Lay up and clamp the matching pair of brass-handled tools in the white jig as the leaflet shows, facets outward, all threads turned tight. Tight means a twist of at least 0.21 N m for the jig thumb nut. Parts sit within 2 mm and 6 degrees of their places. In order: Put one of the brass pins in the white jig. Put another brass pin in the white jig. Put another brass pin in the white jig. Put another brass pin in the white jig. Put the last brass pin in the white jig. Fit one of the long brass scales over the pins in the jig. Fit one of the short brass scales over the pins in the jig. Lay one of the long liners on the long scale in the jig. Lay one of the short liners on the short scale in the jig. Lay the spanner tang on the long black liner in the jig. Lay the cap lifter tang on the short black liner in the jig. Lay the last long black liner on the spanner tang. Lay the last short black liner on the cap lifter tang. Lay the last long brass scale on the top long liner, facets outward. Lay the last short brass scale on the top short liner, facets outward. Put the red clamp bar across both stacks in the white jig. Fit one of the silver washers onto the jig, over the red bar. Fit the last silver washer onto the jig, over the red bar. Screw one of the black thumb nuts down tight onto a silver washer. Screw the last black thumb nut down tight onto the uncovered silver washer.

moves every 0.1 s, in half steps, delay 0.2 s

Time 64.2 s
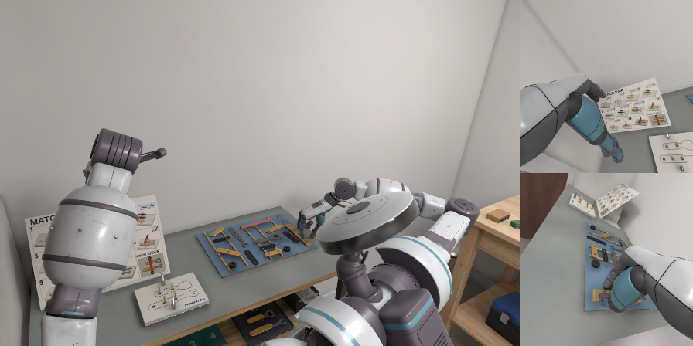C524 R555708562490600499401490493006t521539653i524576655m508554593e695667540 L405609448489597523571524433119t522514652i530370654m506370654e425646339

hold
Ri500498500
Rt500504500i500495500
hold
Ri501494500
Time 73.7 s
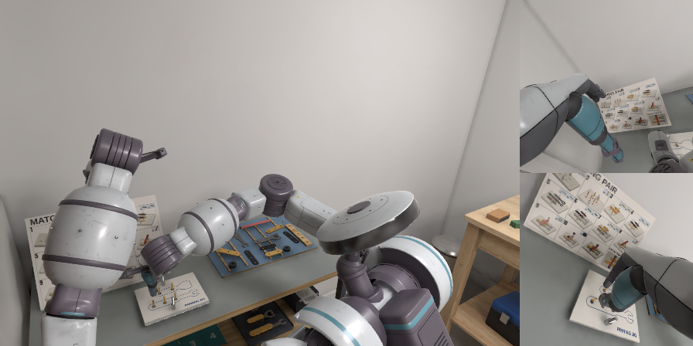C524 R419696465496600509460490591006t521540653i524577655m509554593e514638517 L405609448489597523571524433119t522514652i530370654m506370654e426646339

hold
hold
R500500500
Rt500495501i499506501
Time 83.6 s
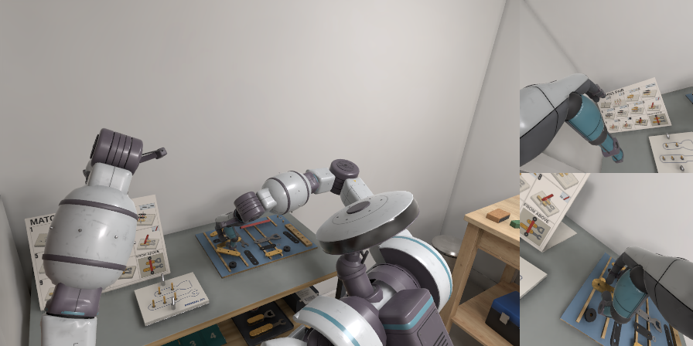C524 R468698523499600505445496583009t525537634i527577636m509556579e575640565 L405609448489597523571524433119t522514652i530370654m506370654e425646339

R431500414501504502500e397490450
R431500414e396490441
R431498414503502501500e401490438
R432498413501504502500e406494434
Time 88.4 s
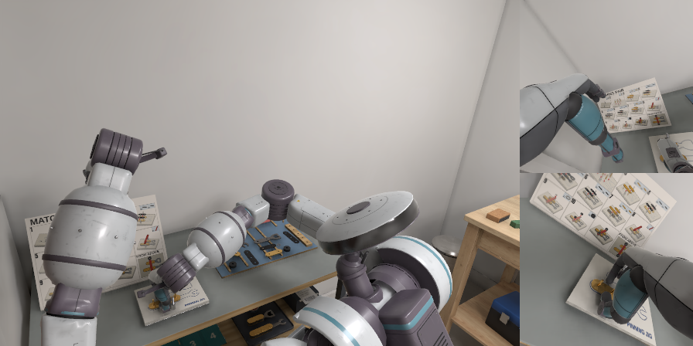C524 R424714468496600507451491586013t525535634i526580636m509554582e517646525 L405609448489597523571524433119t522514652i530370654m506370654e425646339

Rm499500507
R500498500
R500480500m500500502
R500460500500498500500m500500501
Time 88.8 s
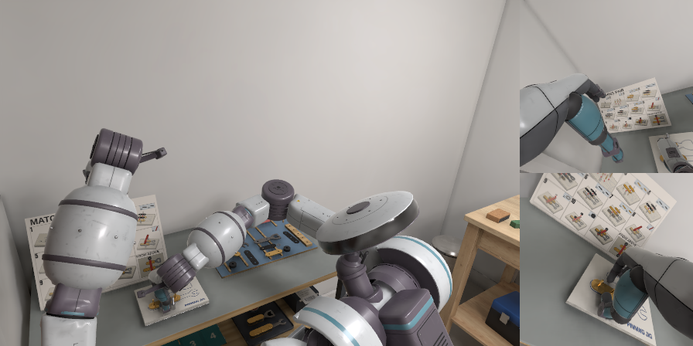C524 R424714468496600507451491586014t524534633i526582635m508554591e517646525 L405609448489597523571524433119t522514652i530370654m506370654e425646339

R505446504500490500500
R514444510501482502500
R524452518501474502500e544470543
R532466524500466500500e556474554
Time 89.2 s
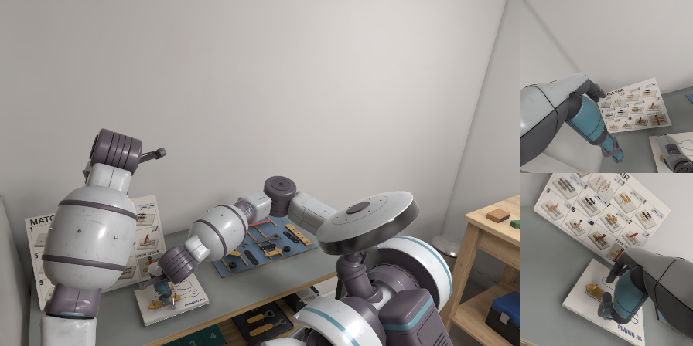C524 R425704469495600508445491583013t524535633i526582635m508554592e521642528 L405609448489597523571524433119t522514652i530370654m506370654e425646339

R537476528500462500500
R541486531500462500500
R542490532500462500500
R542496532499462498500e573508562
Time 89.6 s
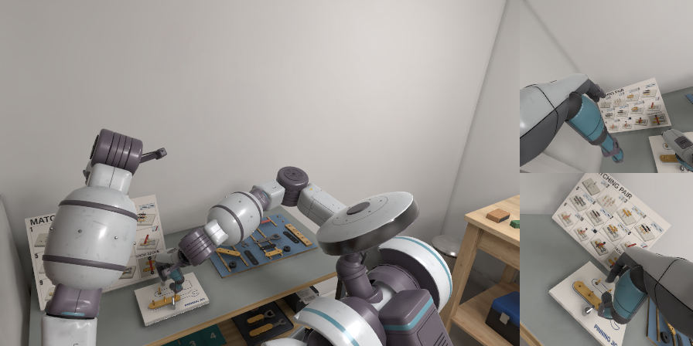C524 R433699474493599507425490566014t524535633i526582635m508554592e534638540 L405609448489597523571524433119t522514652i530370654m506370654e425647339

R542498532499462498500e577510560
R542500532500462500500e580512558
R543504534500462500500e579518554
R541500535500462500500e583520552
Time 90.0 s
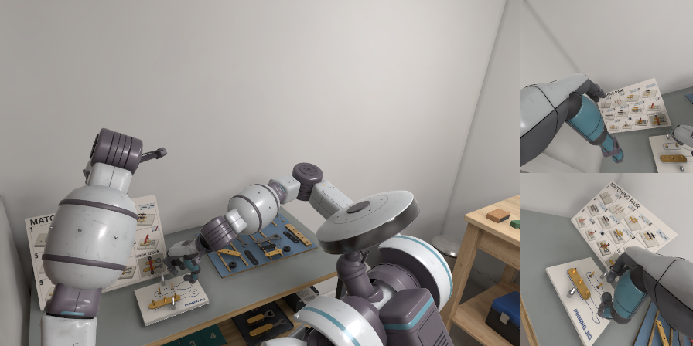C524 R442698481491599506410490542014t524535633i526582635m508554592e549640553 L405609448489597523571524433119t522514652i530370654m506370654e425646339

R542500532499462498500e581518548
R542502532499464498500e582516543
R542500532499464498500
R543502534500462500500
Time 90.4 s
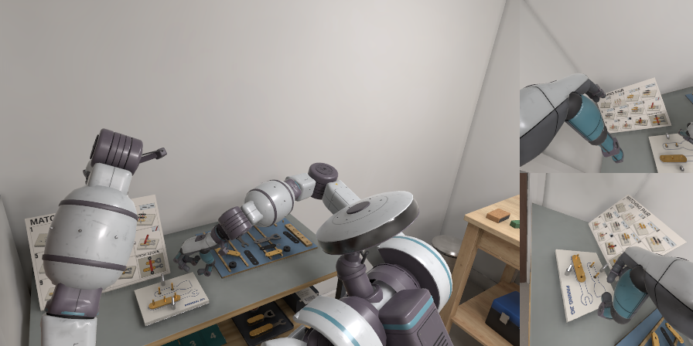C524 R450698488490599503402490516014t524535633i526582635m508554592e566643562 L405609448489597523571524433119t522514652i530370654m506370654e425646339

R543502534500462500500
R541500535499462498500
R540500534499462498500
R540500534499462498500
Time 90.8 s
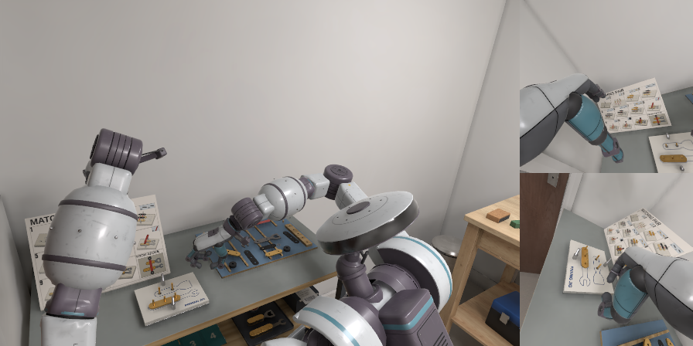C524 R459698495490599501401490488014t524535633i526582635m508554592e583648569 L405609448489597523571524433119t522514652i530370654m506370654e425646339

R540502534501462497500e559518514
R540502534501464497500e555516512
R542500532501464497500
R542502532501462497500
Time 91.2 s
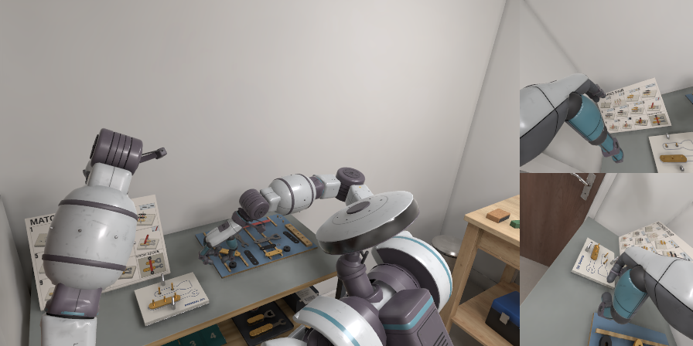C524 R468698501490599499408490461014t524535633i526582635m508554592e595652572 L405609448489597523571524433119t522514652i530370654m506370654e425646339

R540502534501462497500
R540502534501462497500
R542502532501462497500
R540500534501462497500e521524503
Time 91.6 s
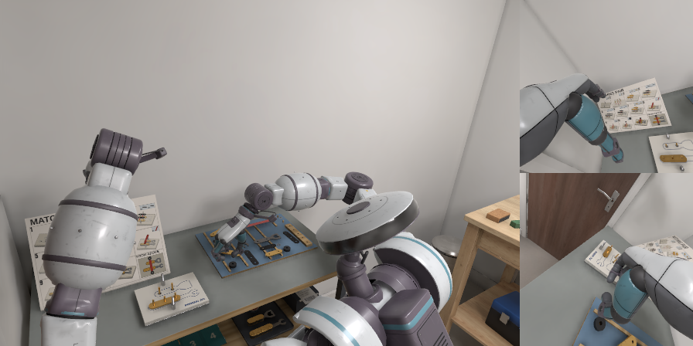C524 R477698508490600498423491437014t524535633i526582635m508554592e604658573 L405609448489597523571524433119t522514652i530370654m506370654e425646339

R542500532500462496500e515520502
R542502532501462494500e510516501
R541502531502462496500e507514500
R541500531501462497500e504512500
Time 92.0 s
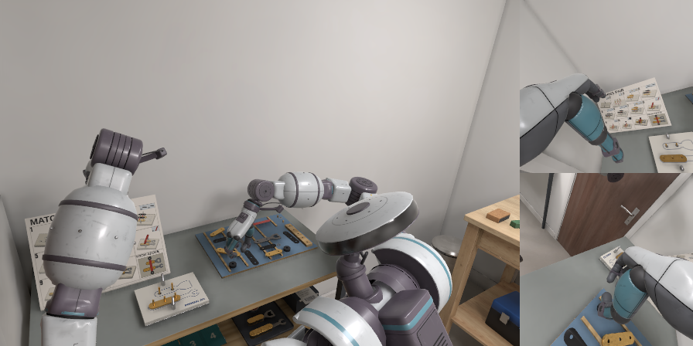C524 R486698515492600496443492418014t524535633i526582635m508554592e609663574 L405609448489597523571524433119t522514652i530370654m506370654e425646339

R542502532501460494500
R540500534501462494500
R540502534502462496500
R542500532502462496500
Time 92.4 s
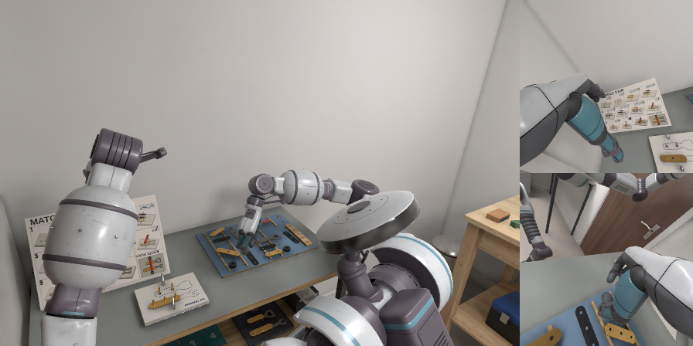C524 R495698522494600495467493406014t524535633i526582635m508554592e610666574 L405609448489597523571524433119t522514652i530370654m506370654e426646339

R542500532502462496500e496500500
R541500531504462495500e496496500
R542500532504462495500e493498500
R541500531503460493500e493498500
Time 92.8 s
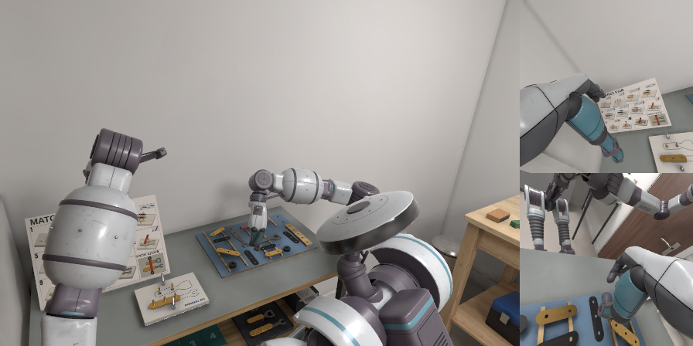C524 R504698529495600495494494400014t524535633i526582635m508554592e611667574 L405609448489597523571524433119t522514652i530370654m506370654e425646339

R541502531501460494500e493500500
R539504532502462496500e493500500
R542508532504462495500e500502500
R541514531504462495500e500504500
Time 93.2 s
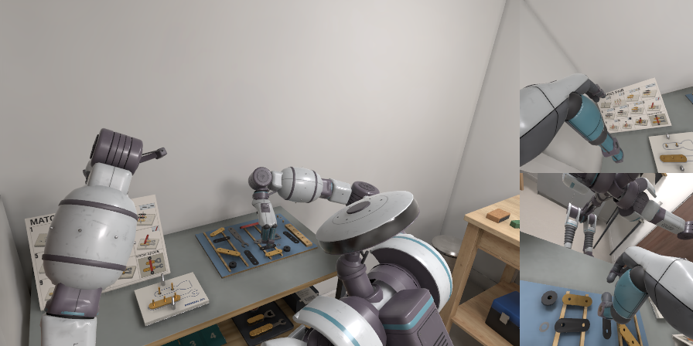C524 R512698535497600495522495403014t524535633i526582635m508554592e611667574 L405609448489597523571524433119t522514652i530370654m506370654e425646339

R537522528504466495500
R533534526504472495500
R525550520502484496500
R515558512
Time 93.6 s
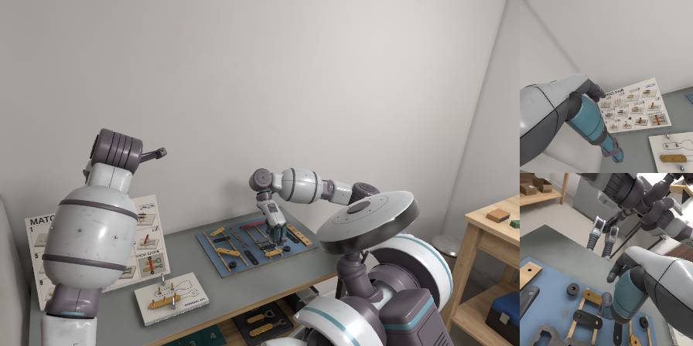C524 R520703541500600496545497411014t524535633i526582635m508554592e612669574 L405609448489597523571524433119t522514652i530370654m506370654e426646339

R506548506e504514500
R503528501
hold
R500502500
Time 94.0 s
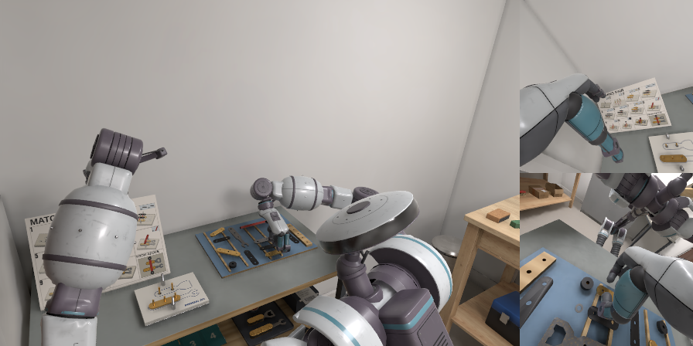C524 R522713543501600496547496412014t524535633i526582635m508554592e614673574 L405609448489597523571524433119t522514652i530370654m506370654e425646339

hold
hold
hold
R499500498e503480501
Re506460501
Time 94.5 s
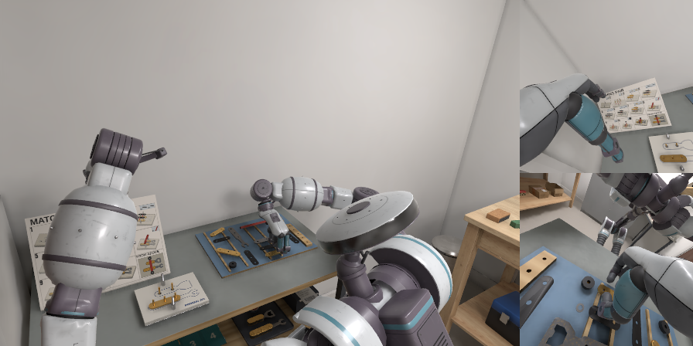C524 R522713543501600497547496412014t524535633i526582635m508554592e614673574 L405609448489597523571524433119t522514652i530370654m506370654e425646339

Re503452501
Re504452500
Re502454499
Re503452498
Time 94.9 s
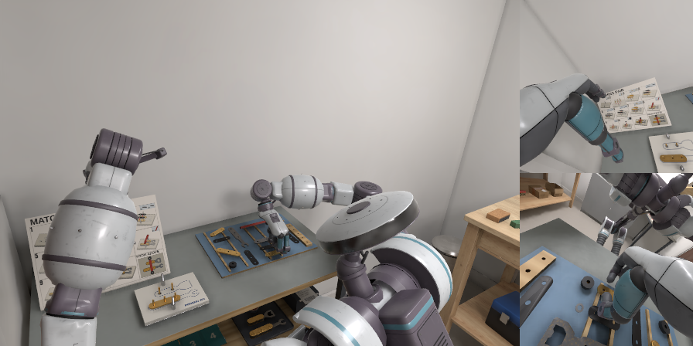C524 R522713543501600497547496412014t524535633i526582635m508554592e614664574 L405609448489597523571524433119t522514652i530370654m506370654e426646339

Re501456497
Re500450496
hold
Re499484498
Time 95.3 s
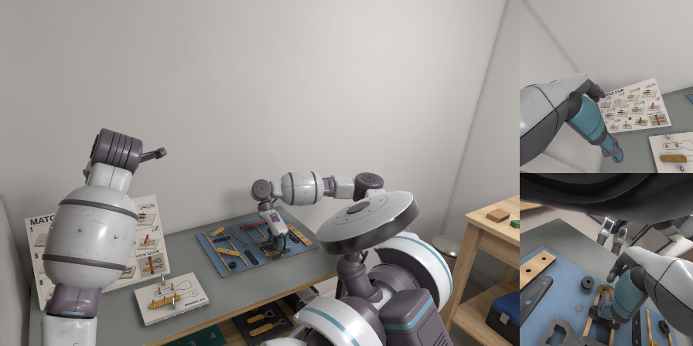C524 R522713543501600497547496412014t524535633i526582635m508554592e614654573 L405609448489597523571524433119t522514652i530370654m506370654e425646339

hold
hold
hold
hold
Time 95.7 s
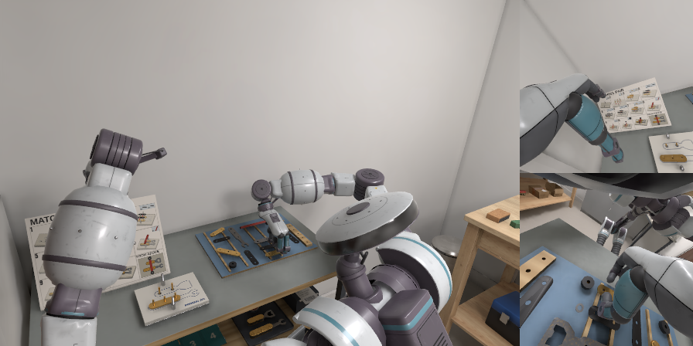C524 R522713543501600497547496412014t524535633i526582635m508554592e614652573 L405609448489597523571524433119t522514652i530370654m506370654e425647339

R500510500500498500500t501497500i500502500
R500520500
R501524502500498500500i500502500
R501520502
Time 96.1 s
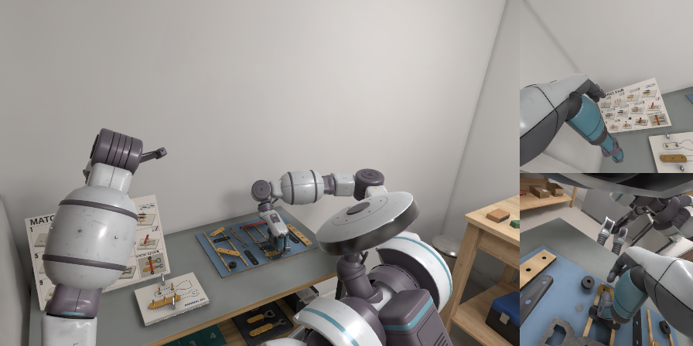C524 R522715543501600497548496412016t524532633i526584635m508554592e614653573 L405609448489597523571524433119t522514652i530370654m506370654e425647339

R500512500
hold
Rt499500501
Ri499501501
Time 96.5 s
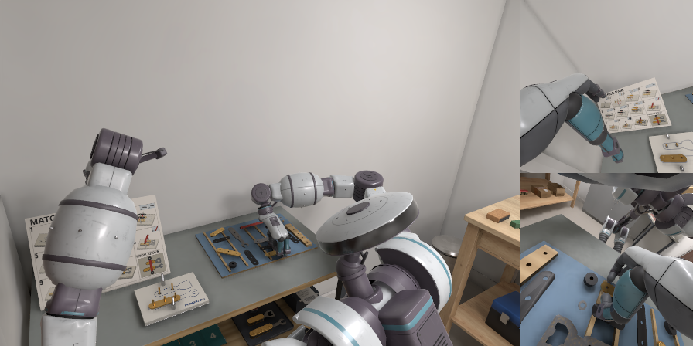C524 R522717543501600497548497412017t524532633i526584634m508554592e614655573 L405609448489597523571524433119t522514652i530370654m506370654e425647339

Rt499501501i499500501
Rt500504500i500496501
Rt500505500
Ri500496501
Ri501496501
Rt500501500i501496501
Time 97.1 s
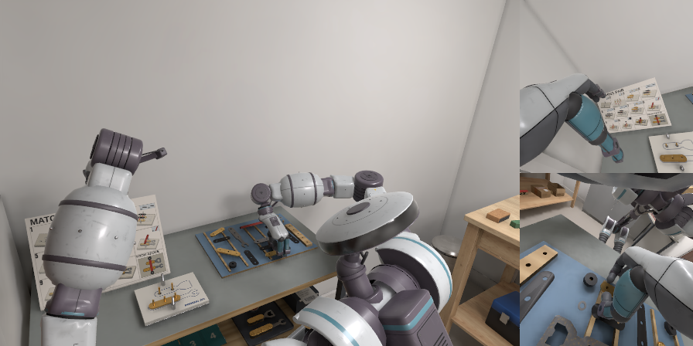C524 R522717543501600497548496412011t524536633i526581635m508554592e614655573 L405609448489597523571524433119t522514652i530370654m506370654e425647339

Rt500501500i501496500
Rt500498500i499500500
Rt500501499i500498499m500500499
Rm500500498
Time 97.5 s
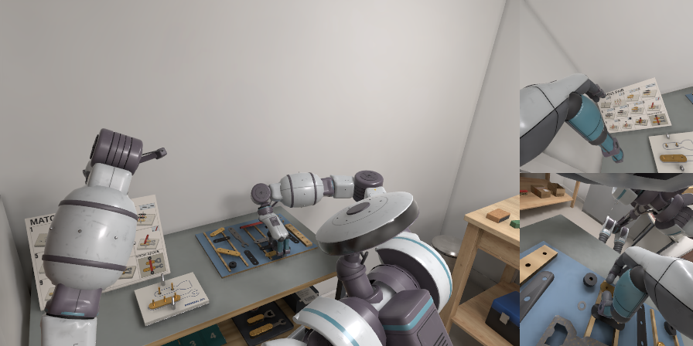C524 R522717543501600497548496412009t524537633i526578635m508554592e614655573 L405609448489597523571524433119t522514652i530370654m506370654e425647339

Rt500503499i500497500m500500497
R501494502m500500497
R501484502e499488498
R498474501t501503499i501497499e503482498
R499470498t501504499i501496499m500500499
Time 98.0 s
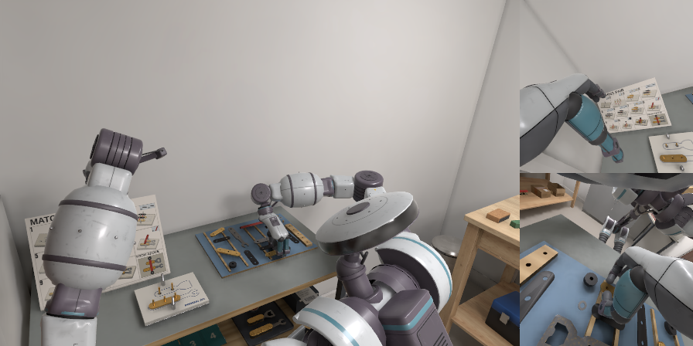C524 R523716543501600497548496412008t524537633i526577635m508554589e614654573 L405609448489597523571524433119t522514652i530370654m506370654e425646339

R500480500t501505499m500500498
R500490500i500495498
Rt500506498i501494497m500500498
Rt500507498i501493497
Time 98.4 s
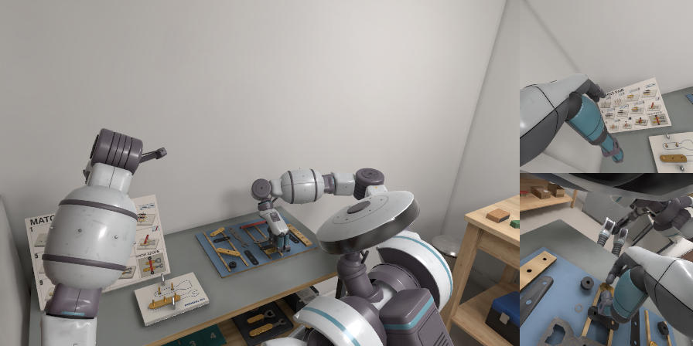C524 R522712543501600497548497412007t525538633i527577636m508554587e614652573 L405609448489597523571524433119t522514652i530370654m506370654e426646339

R500496500m500500498
R499476498t500508497i501492496
R493454497
R470438483t501509496i502491496m500500499e472468497 Le500502500
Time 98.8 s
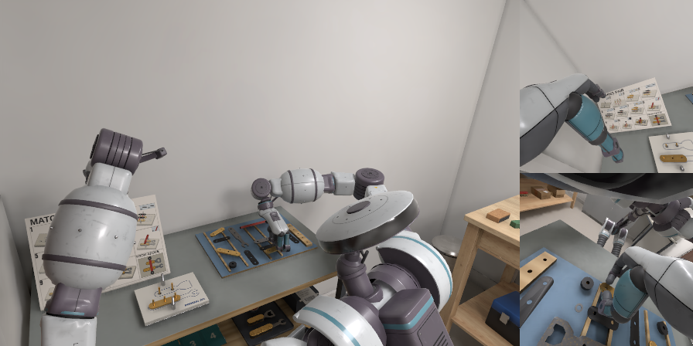C524 R522711543501600497548496412007t524538634i526576636m508555585e614651573 L405609448489597523571524433119t522514652i530370654m506370654e426646339

R445438466e444464493
R421456451498498501500t501510496i502490495m500500498e421470491
R408480442e408484490
R403496441499498503500t501511495i502489494m500501498e401494487
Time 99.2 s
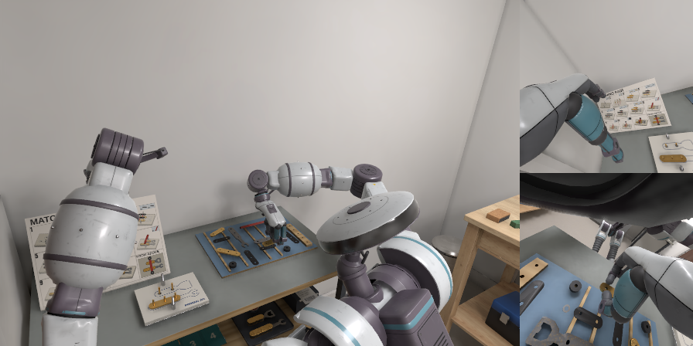C524 R515699538501600497548497413007t524538633i527576636m508555584e604645572 L405609448489597523571524433119t522514652i530370654m506370654e425646339

R403498441498498504500e404496483
R405500440t501512495i502488494m500500498e403498479
R405500440498500504500e406500475
R405502440498498504500t501513494i502487493m500500499e405500470
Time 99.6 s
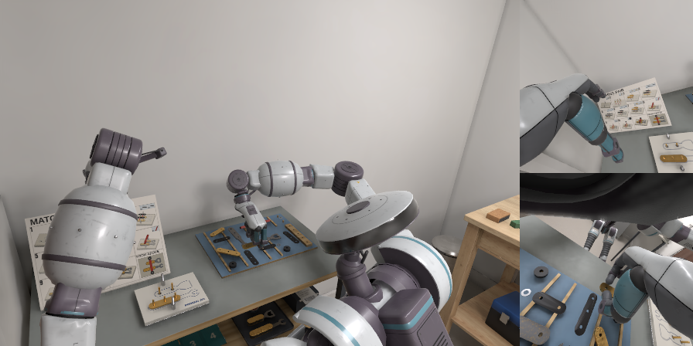C524 R494697525500600495550496413007t524538633i527576636m508555582e583644568 L405609448489597523571524433119t522514652i530370654m506370654e426646339

R403502441e406500465
R403500441498500504500t501514494i502486493m500501499e409500461
R405500440499500506500e405502456
R405500440499498506500e410506453
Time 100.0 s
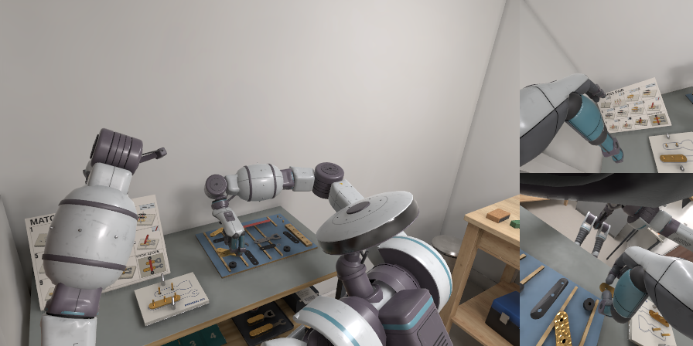C524 R474697513499600494551495414007t524538633i527576636m508555580e562644560 L405609448489597523571524433119t522514652i530370654m506370654e426646339

R403500441e408504445
R403502441498500504500e410506441
R403502441e411508436
R403506441499498506500e413514430
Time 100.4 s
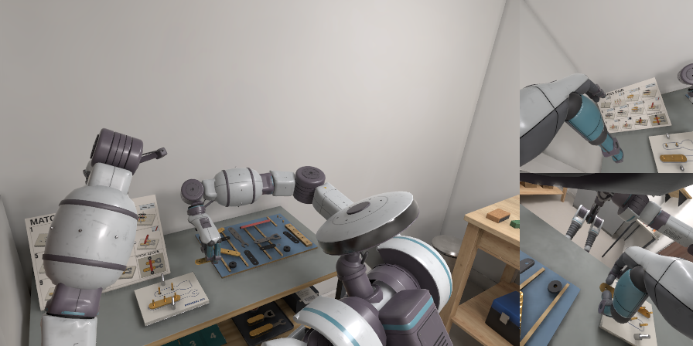C524 R454697500498600493552495415008t524538634i526576636m508556580e542644549 L405609448489597523571524433119t522514652i530370654m506370654e426646339

R407510443e417510425
R422528452e429518434
R441544464e449526450
R468546483
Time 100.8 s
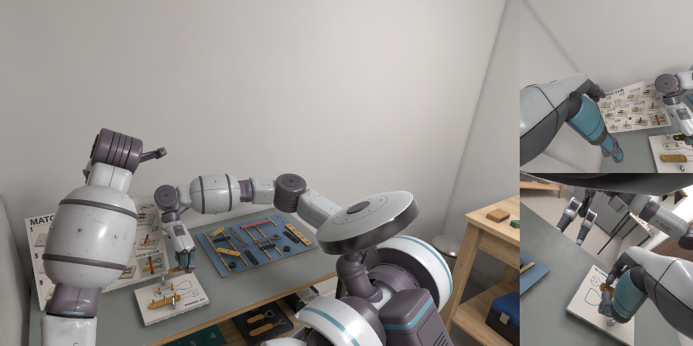C524 R434699487496600491553495415008t524538634i526576636m508556580e524647533 L405609448489597523571524433119t522514652i530370654m506370654e426646339

R488530496
R499516503
hold
hold
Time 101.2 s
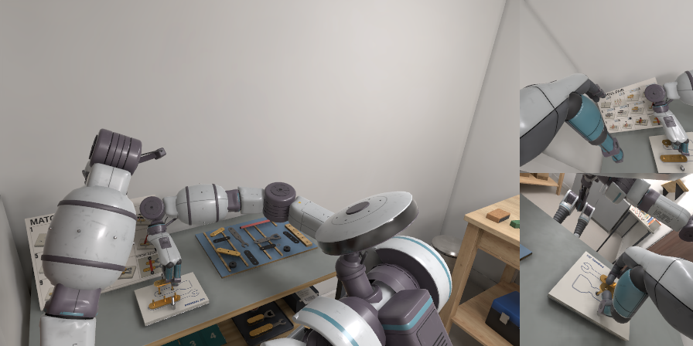C524 R428707484496600491553495415008t524538634i526576636m508556580e520652530 L405609448489597523571524433119t522514652i530370654m506370654e425646339

R500500500
R500500500499500498500
R499500498498502489500e486518485
R498500497495504482500e474534474
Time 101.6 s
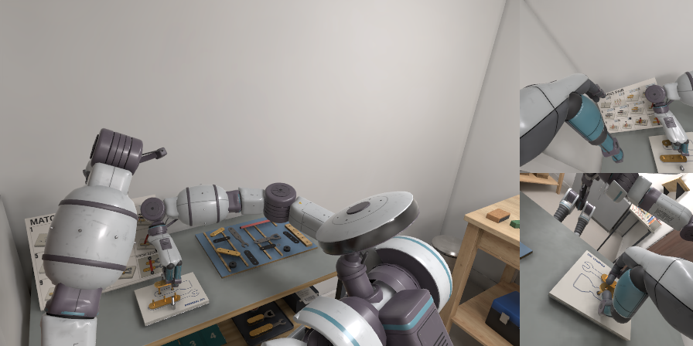C524 R428707484495600492553495415008t524538634i526576636m508556580e520652530 L405609448489597523571524433119t522514652i530370654m506370654e426646339

R496502498498504485500
R497502499
hold
hold
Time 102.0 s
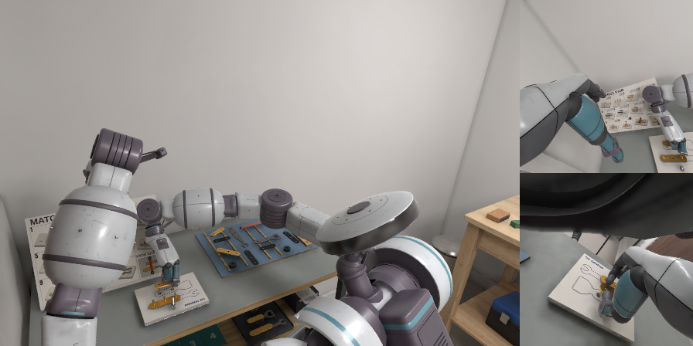C524 R428707483504599490550489414008t524538634i526576636m508556580e517656526 L405609448489597523571524433119t522514652i530370654m506370654e426646339

hold
hold
hold
R500500500e501478497
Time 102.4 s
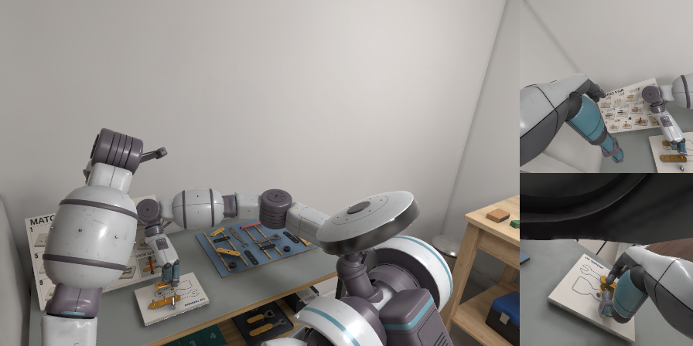C524 R428707483504599490550489414008t524538634i526576636m508556580e517656526 L405609448489597523571524433119t522514652i530370654m506370654e426646339

Re497460492
Re498454489
Re497456488
Re498466489
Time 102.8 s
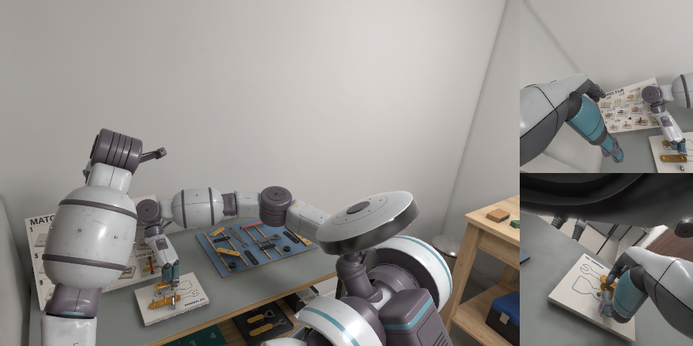C524 R428707483504599490550489414008t524538634i526576636m508556580e517650525 L405609448489597523571524433119t522514652i530370654m506370654e426646339

hold
hold
hold
hold
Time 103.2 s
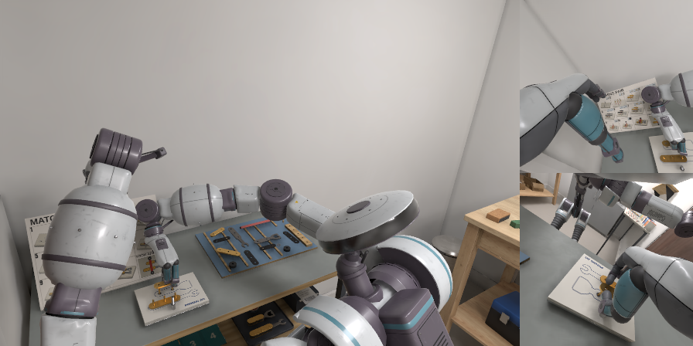C524 R428707483504599490550489414008t524538634i526576636m508556580e517646523 L405609448489597523571524433119t522514652i530370654m506370654e426646338

hold
R500500500499498498500i503485492m500500499e496510498
Re498518501
R500504500
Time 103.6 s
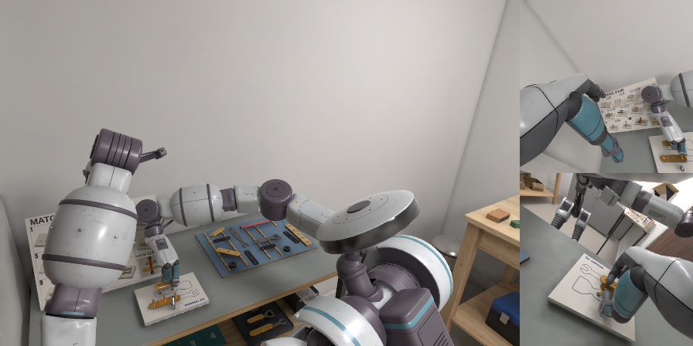C524 R428707483505599490550489414008t524538634i526576636m508556579e516646523 L405609448489597523571524433119t522514652i530370654m506370654e426646339

R500504500e498516504
R500506500e502524506
R500506500e502522506
R500508500e503516505
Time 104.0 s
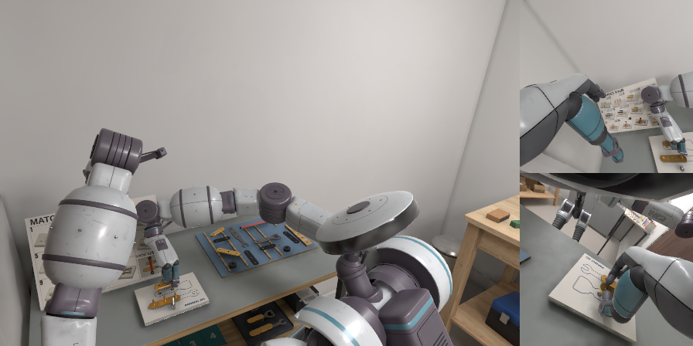C524 R428708483505599489550488414008t524538634i527576636m508556579e516651524 L405609448489597523571524433119t522514652i530370654m506370654e426646339

hold
hold
hold
hold
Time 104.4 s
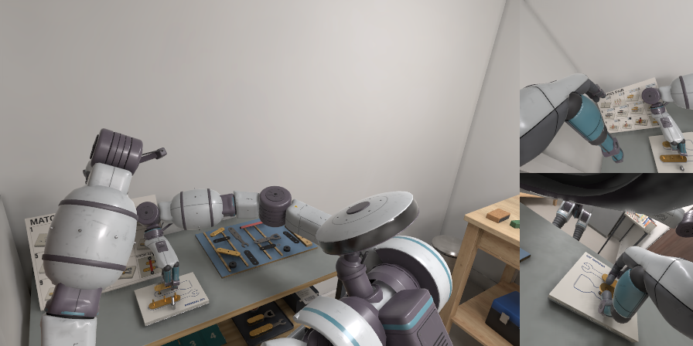C524 R428709483505599489550488414008t524538634i527576636m508556579e516653525 L405609448489597523571524433119t522514652i530370654m506370654e426646339

R501512502500504500500
R501522502500506500500e505520511
R501518502e504522510
hold
hold
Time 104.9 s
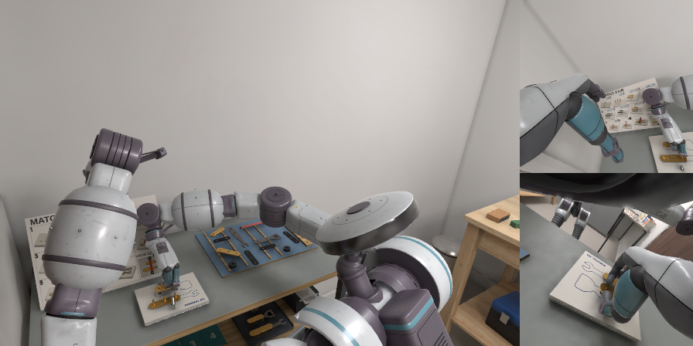C524 R428712483505599489548488413008t524538634i527576636m508556579e517656526 L405609448489597523571524433119t522514652i530370654m506370654e426646339

hold
hold
hold
Rt501510496i502489494
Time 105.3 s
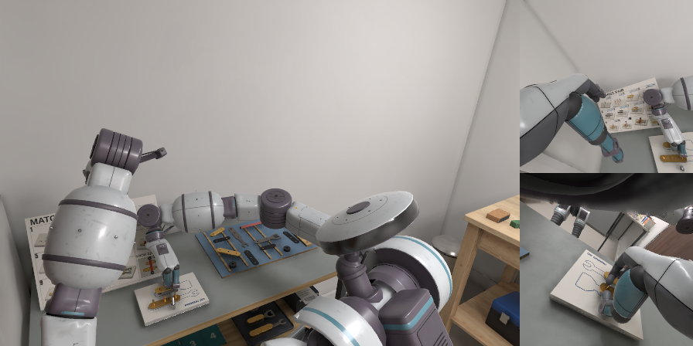C524 R428712483505599489548488413008t524538634i527576636m508556579e517656526 L405609448489597523571524433119t522514652i530370654m506370654e426646339

Rt500504499i500496498
Rt500499500i500501500
hold
Rt500499500i500501500
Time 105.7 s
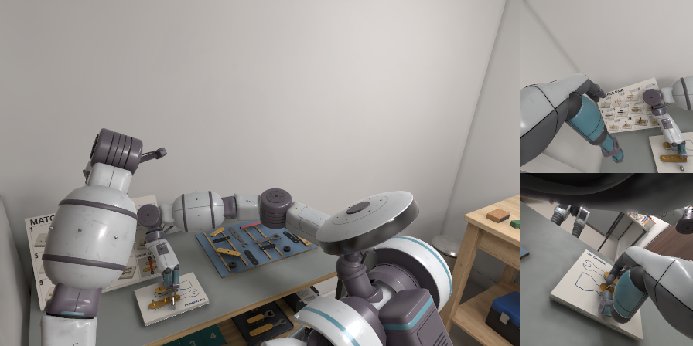C524 R428712483505599489548488413008t524538634i526576636m508556579e517656526 L405609448489597523571524433119t522514652i530370654m506370654e426646339

Rt500497500i500504500m500499503
Rt500496500i499506500m500498508
Rt500497500m500498509
Rm500500509
